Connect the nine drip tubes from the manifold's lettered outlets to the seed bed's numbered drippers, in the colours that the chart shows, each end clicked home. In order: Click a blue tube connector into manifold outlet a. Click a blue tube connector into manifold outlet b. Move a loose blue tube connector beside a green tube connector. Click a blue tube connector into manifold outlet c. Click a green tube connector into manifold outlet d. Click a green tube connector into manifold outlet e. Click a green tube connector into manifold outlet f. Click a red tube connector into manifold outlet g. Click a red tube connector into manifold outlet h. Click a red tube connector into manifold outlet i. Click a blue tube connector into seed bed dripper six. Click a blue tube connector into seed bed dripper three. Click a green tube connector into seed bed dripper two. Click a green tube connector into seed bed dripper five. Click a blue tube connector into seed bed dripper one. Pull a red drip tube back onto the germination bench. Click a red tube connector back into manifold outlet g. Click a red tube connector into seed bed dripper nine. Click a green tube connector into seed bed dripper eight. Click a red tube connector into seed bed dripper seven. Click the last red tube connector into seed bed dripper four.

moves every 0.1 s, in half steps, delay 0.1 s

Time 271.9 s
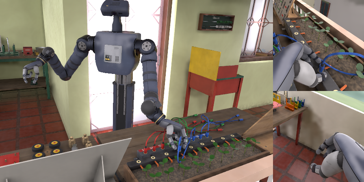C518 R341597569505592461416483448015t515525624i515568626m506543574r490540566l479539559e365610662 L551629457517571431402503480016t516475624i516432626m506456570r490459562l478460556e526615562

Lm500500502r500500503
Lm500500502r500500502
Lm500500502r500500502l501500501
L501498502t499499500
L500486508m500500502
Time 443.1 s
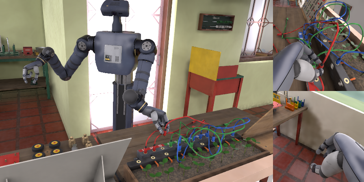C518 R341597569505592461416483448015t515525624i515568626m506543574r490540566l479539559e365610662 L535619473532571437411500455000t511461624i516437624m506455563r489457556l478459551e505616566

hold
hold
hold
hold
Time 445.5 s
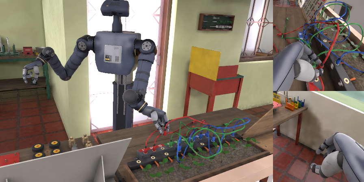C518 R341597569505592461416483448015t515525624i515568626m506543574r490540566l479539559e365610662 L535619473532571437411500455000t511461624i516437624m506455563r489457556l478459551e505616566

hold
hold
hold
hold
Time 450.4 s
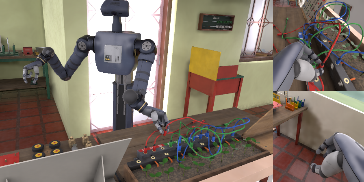C518 R341597569505592461416483448015t515525624i515568626m506543574r490540566l479539559e365610662 L535619473532571437411500455000t512461624i516437625m506455563r489457556l478459551e505616566

hold
hold
hold
hold
hold
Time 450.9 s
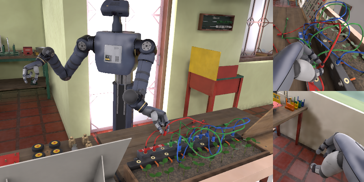C518 R341597569505592461416483448015t515525624i515568626m506543574r490540566l479539559e365610662 L535619473532571437411500455000t512461624i516437625m506455563r489457556l478459551e505616566

hold
hold
hold
hold
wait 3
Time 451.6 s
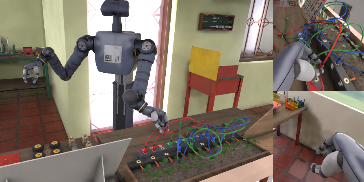C518 R341597569505592461416483448015t515525624i515568626m506543574r490540566l479539559e365610662 L535619473532571437411500455000t512461624i516437625m506455563r489457556l478459551e505616566

hold
hold
hold
hold
hold
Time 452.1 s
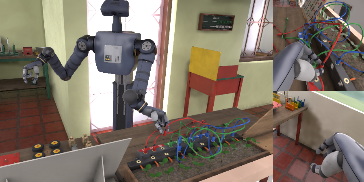C518 R341597569505592461416483448015t515525624i515568626m506543574r490540566l479539559e365610662 L535619473532571437411500455000t512461624i516437625m506455563r489457556l478459551e505616566

hold
hold
hold
hold
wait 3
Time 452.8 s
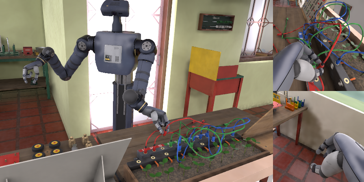C518 R341597569505592461416483448015t515525624i515568626m506543574r490540566l479539559e365610662 L535619473532571437411500455000t512461624i516437625m506455563r489457556l478459551e505616566

hold
hold
hold
L500500494488500495500
L502498485479500489500t502494498m500501501r500500501l501500501
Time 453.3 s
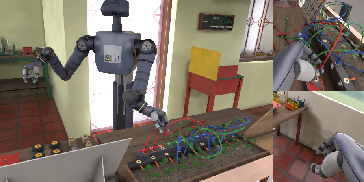C518 R341597569505592461416483448015t515525624i515568626m506543574r490540566l479539559e365610662 L535619473532571437411500455000t512461624i516437625m506455563r489457556l478459551e505616566

L504500482476500488500e527508507
L506504482476500488500t503495499i500503499e540508504
L510522483483500492500t502497499i500501500e529504501
L510538483t501503502i499497502m500501510r501503509l500502508e514500496
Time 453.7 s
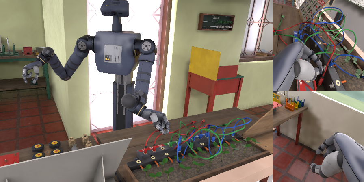C518 R341597569505592461416483448015t515525624i515568626m506543574r490540566l479539559e365610662 L536619468537556426411501455000t514456622i516442624m506456564r490457557l478459552e511617567

L504540491t500501502i499499502
L499536498i500501501m500500508
L499534502t500497500i500505500
L501532504t501496500i501506500
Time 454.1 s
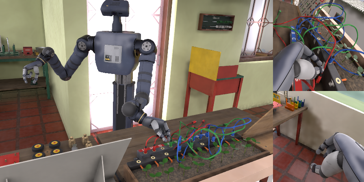C518 R341597569505592461416483448015t515525624i515568626m506543574r490540566l479539559e365610662 L537627466538553424411500455000t515457624i516441626m506457573r491460566l478461559e512618567

L501518502t500497500
Li501507499
Li501508498
hold
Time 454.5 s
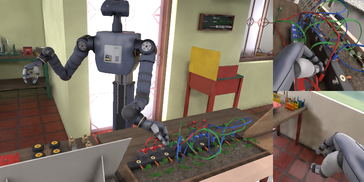C518 R341597569505592461416483448015t515525624i515568626m506543574r490540566l479539559e365610662 L537631467538553424411500455000t515456625i516444626m506456574r491460566l478461560e512618568

Li501507498
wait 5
Lt501491497i501507498l501500499
Lt501485495i502512496m500500497r500500498l501500498
Lt502480493i503517493r500500497l501500497
